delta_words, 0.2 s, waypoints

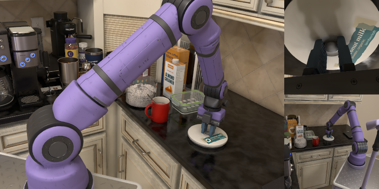R 294 603 968, 0 100 0, 81 0 -58, 22. Camera 641, 2 42 91, 100 -4 0

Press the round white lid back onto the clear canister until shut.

R right 0 tipaway 0 close 22
